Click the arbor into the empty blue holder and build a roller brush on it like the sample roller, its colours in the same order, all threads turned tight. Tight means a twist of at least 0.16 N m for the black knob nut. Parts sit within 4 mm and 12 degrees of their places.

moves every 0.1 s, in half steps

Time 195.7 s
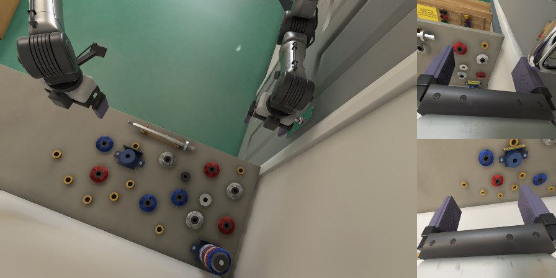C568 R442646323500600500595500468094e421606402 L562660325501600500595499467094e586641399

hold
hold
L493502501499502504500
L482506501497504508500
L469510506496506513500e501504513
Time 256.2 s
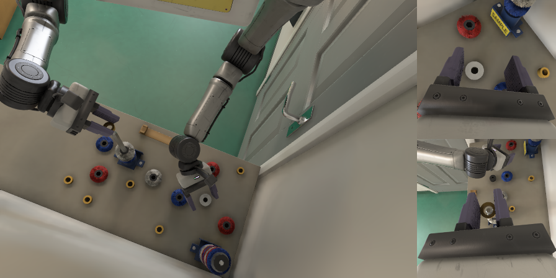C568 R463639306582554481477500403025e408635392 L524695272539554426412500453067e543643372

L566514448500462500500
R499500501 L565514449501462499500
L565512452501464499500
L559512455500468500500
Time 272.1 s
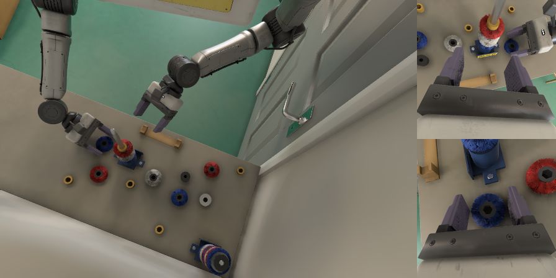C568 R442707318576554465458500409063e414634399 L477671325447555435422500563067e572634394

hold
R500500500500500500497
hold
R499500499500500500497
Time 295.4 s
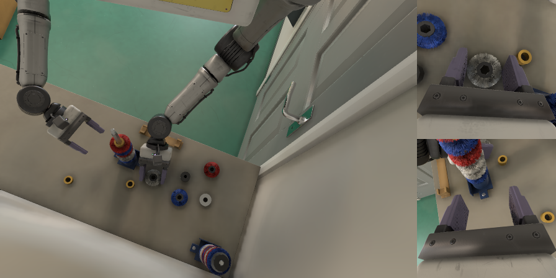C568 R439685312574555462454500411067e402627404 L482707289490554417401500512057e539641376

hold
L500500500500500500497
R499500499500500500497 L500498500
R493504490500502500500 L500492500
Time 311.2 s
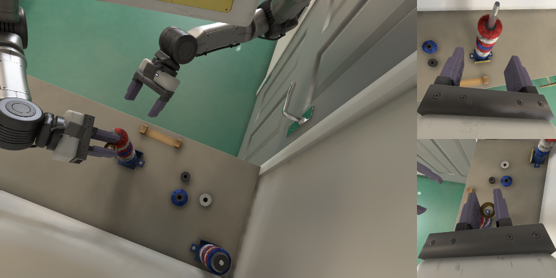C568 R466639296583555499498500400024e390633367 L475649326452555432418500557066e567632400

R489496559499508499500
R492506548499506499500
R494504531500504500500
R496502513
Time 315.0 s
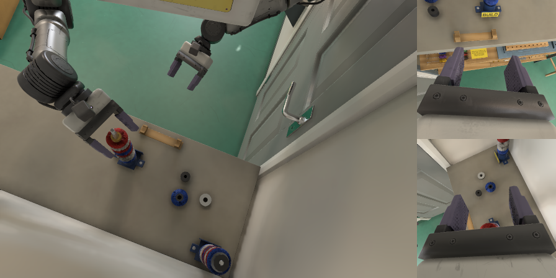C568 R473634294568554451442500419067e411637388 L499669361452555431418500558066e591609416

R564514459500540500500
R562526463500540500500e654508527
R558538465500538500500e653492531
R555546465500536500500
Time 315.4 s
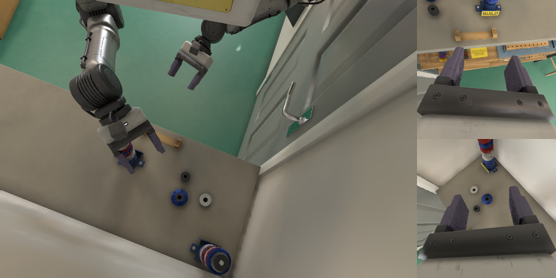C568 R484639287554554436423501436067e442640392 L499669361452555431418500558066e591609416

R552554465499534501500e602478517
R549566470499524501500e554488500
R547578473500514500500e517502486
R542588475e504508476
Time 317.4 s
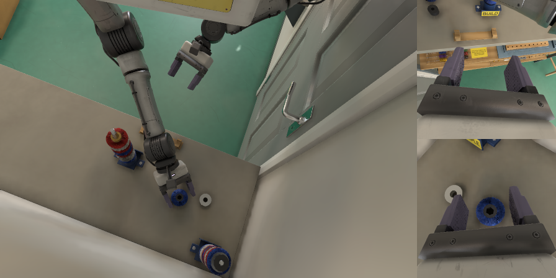C568 R507701274540555426412500452067e458642376 L499669361452555431418500558066e591609416

R500526497500500500497
R500526497
R500524500
R500516500
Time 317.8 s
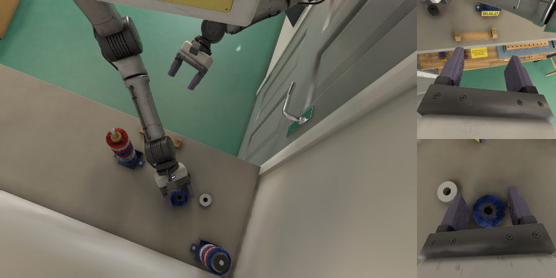C568 R507706274540555426412500452064e457642373 L499669361452555431418500558066e591609416

R500510500500500500497
hold
R500502500500500500497
R500500500
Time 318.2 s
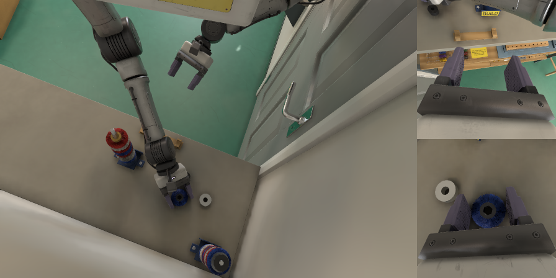C568 R507707273540554426412500452058e457642372 L499669361452555431418500558066e591609416

R500500500500500500497
hold
R500500500500500500497
R500498500
R500492500
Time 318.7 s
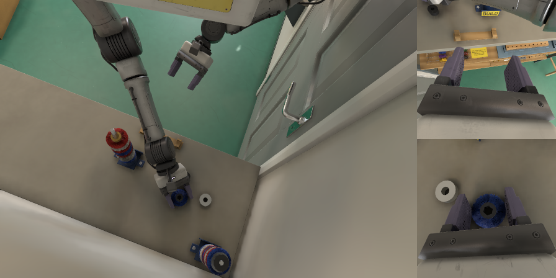C568 R507707273540554426412500452055e457642372 L499669361452555431418500558066e591609416

R500482503 L501500499500500500497
R500462511e497496528 L506504489500496500500
R500446523 L508508475500488500500
R499434541 L514516452500478500500
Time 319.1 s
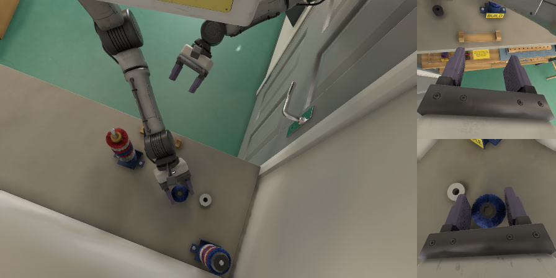C568 R507700276540555426412500452055e457641378 L500670358455555430416500554063e591610416

R497428557e497482579 L521524434500470500497
R496424564 L527528422500466500500
R490420564500498500500 L527528417500464500497
R486416559500496500500e497468576 L528526415500462500500
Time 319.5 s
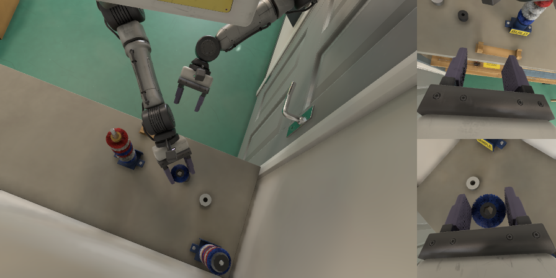C568 R505681290541555427413500451055e457637395 L506676340475555420405500530057e583615415

R480416554500492500500e494468571 L530528414500460500497
R472416545500486500500e476476555 L530528417500462500500
R463414537500480500500e446490537 L530528417500462500497
R456414527499478499500 L527528417500462500500
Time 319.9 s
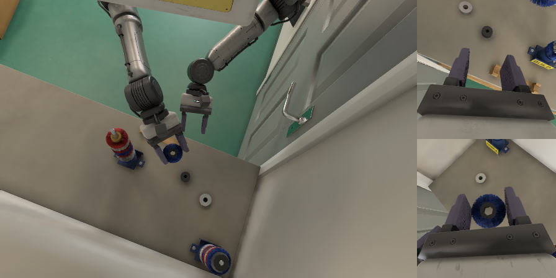C568 R499663300548555432419500442055e451631407 L512682322498554416400500502051e571623411

R449418517499476499500 L527528417500462500500
R441422506500476500500 L527528417500464500500
R435424494500476500500e397522459 L528528415500466500500
R431430484500478500500e390520443 L528530412500472500500
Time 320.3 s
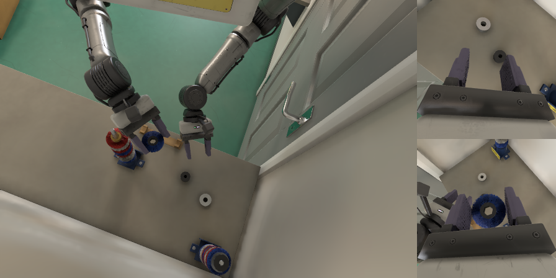C568 R486647301559555441430500429055e432634404 L518688304519554418403500477051e558631402

R428438482500478500500e388514436 L528530412500482500500
R429454492499478499500e385500448 L528530409500490500500
R432472506499476499500e383482465 L530532408
R438488523500478500500e387464489 L527530411
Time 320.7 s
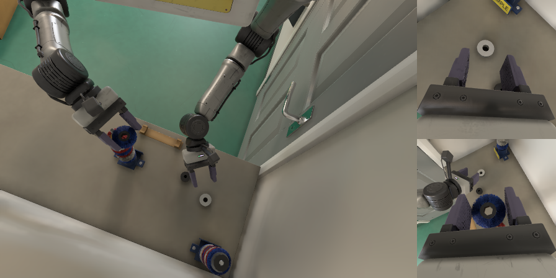C568 R473638300567555450441500419055e408635394 L523694287525554420405500470051e553639388

R446498531500480500500 L523528418
R460504528500486500500 L518520439
R473504518500490500500 L511514460
R490502510
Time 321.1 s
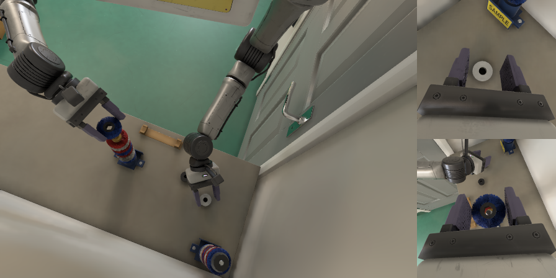C568 R464638305572555458450500413055e391626395 L527699273525554420405500470051e553642376

R497502503 L503502494
hold
hold
R500502500 L500504500
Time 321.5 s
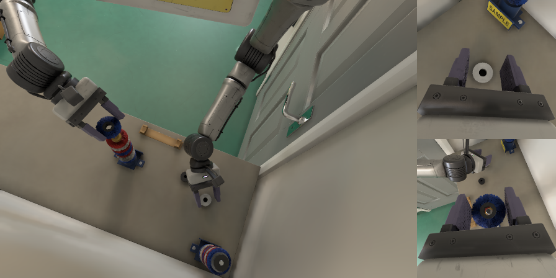C568 R463639305573555459451500413055e390626395 L527699273525554420404500470051e553643375

R503504500 L499512501e506502492
R504508501 L499520501
R506512500 L500526500500500500497
R503520500 L500528500
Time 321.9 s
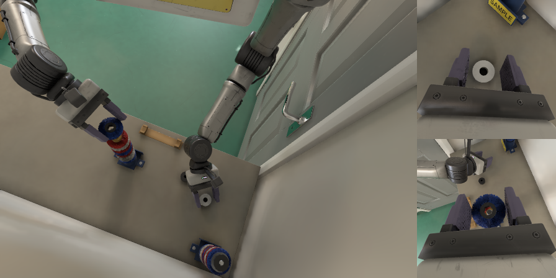C568 R464641306573555459451500413055e391626396 L527704273525554420404500470051e554643373

R500526500500502500500 L500526500
R500532500 L500518500
R500536500 L500510500
R500536500 L500504500501500499497
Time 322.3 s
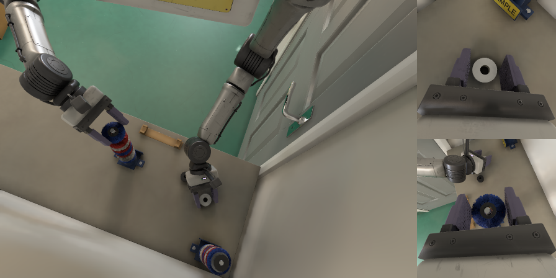C568 R464648305572555458450500413055e392626397 L527707273525554420404500470045e553643372

R500530500500500500512
R500520500 L501500501500500500497
R500510500
L500500500500500500497
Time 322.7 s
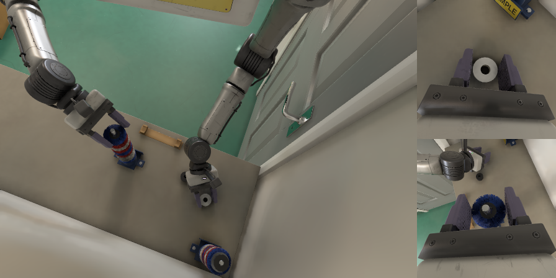C568 R464651306572555458450500413059e392626397 L527707273525554420404500470039e553643372

R500502500
L500500500500500500497
hold
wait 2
R492498503 L500490500
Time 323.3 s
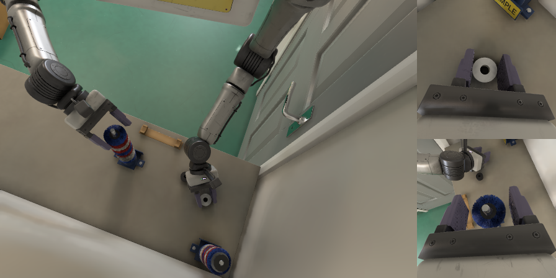C568 R464651306572555458450500413067e392626397 L527707273525554420404500470039e553643372

R479494510 L499480501
R459492518 L489460506500506500500
R445494521500504500500 L479442513500512500500
R434510507500512500500 L465428521500518500500e521490538
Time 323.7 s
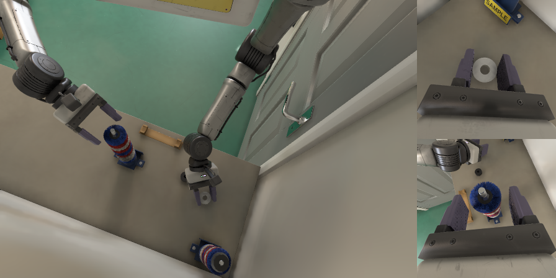C568 R456650309572555457449500414067e385619401 L525699274522554419403500474039e554642376

R429530489500518500500 L455420528500524500500e528488537
R426546472500524500500 L446416531500528500500e530488535
R424556463500530500500 L442418535500530500500e528488528
R426560460500530500500 L441420537499530501500e527490521
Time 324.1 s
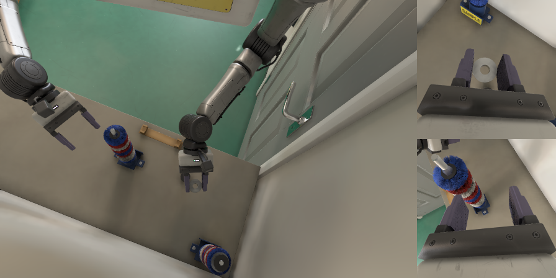C568 R441659304564555446435500424067e382615403 L514682281506555417400500494039e560640383

R432554463500528500500 L441422537499530501500e527492516
R448540470500522500500 L438422537500530500500e523496508
R466526483500514500500 L436424538499530499500e516496504
R484512493 L435426542500530500500e511498500
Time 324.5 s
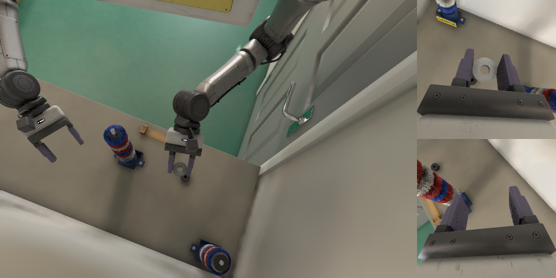C568 R429668298555554437424500435067e383617402 L501666289487555417401500515039e565639386

L432428542500530500500
L432428542499530501500
R500500500 L429430542499530501500
L429434545500530500500
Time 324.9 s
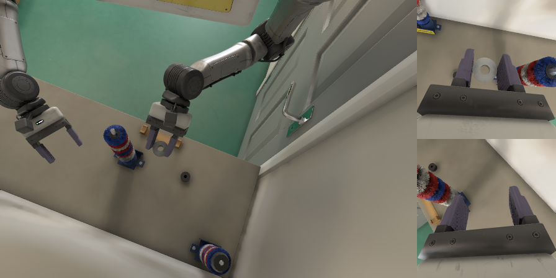C568 R429668298554555436424500435067e383617402 L487650299469555422407500537039e564639385

L425438544500530500500
L425450538500530500500
L425462527499528501500
L426480509499528501500
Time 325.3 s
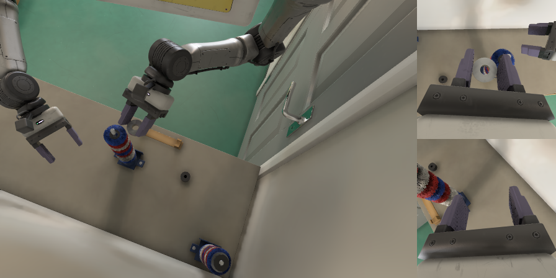C568 R429668298554555436424500435067e383617402 L473640307455555429416500553039e558641381

L431494496500526500500
L448500490500520500500
L467502493501514501500
L486502497
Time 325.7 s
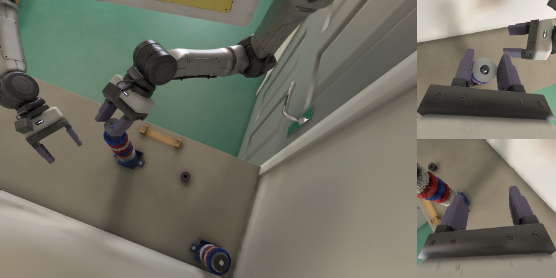C568 R429668298554555436424500435067e383617402 L460639306444554438426500567039e553644371

L496500499500502500500
L500500500
hold
hold
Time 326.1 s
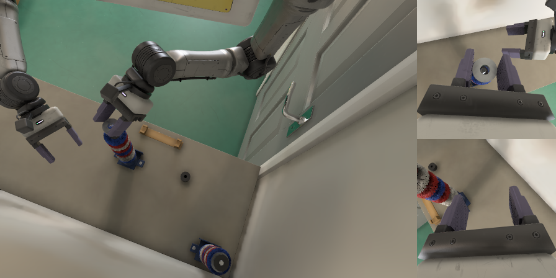C568 R429668298554555436424500435067e383617402 L459639306443554438427500568039e553644370

hold
L500502500
L500504500
L497508500
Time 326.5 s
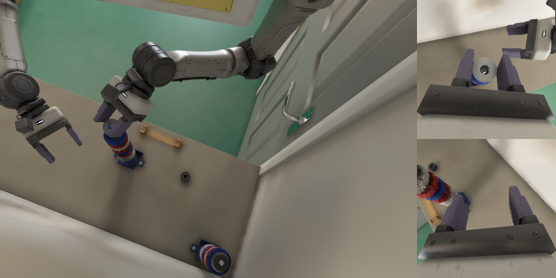C568 R429668298554555436424500435067e383617402 L459640306443554438427500568039e553644370

L497514500
L497522500
L500530500
L500532500
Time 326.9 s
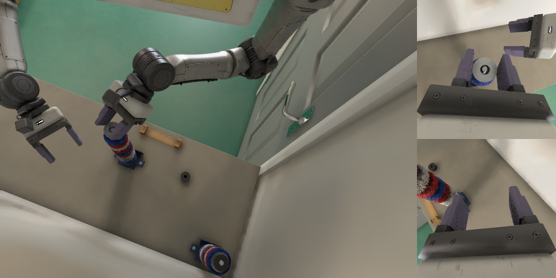C568 R429668298554555436424500435067e383617402 L459645306443555438427500568039e554644371

L500532500500500500513
L500522500
L500512500
hold
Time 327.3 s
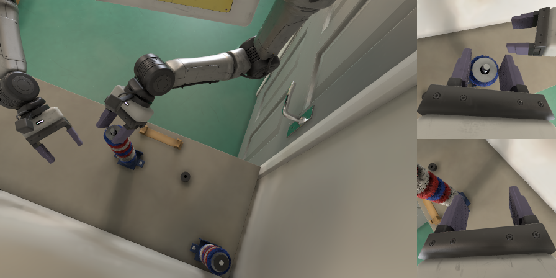C568 R429668298554555436424500435067e383617402 L459649306443554438427500568050e555644371

hold
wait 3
L507498507
L516494516
L530492530
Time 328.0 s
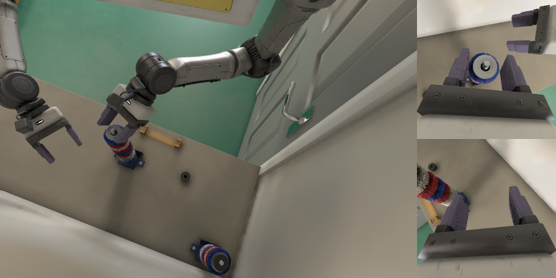C568 R429668298554555436424500435067e383617402 L460648307443554438427500568052e557643372

L542494537500498500497
L557508534500492500500
L566524524500486500500
L572544510500480500500
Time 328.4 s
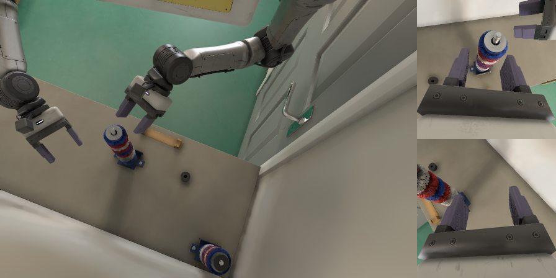C568 R429668298555555436424500435067e383617402 L472650314446555436423500564050e567640382

L575558496500476500500
L572568487500476500500
L571572480500474500500
L565574475500474500500
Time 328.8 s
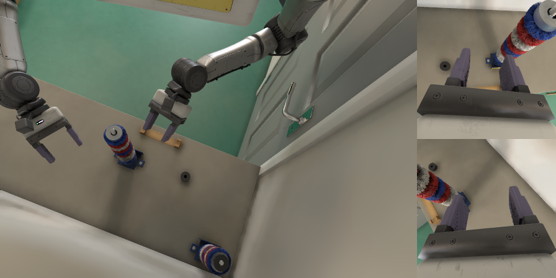C568 R429668298555555436424500435067e383617402 L487663312458554427413500550049e574635390

L561576470500474500500
L554576463499476499500
L549576459499476499500
L545576455500474500500
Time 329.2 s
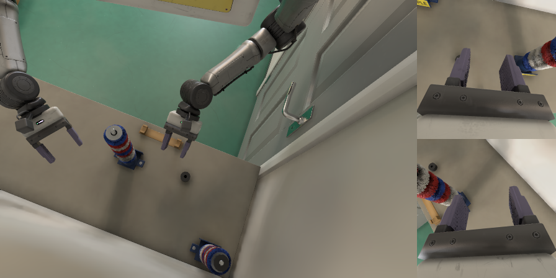C568 R429668298554555436424500435067e383617402 L499680304472554421406500533049e571634393

L542576452501474499500
L537572452501476499500
L533566453500478500500
L521548465500484500500
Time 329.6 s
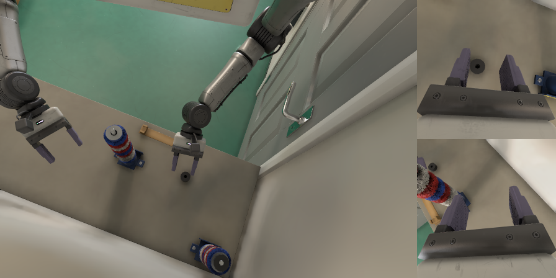C568 R429668298554555436424500435067e383617402 L507695294486554417401500516049e561637390

L513530479500490500500
L507514490
L503506497
hold
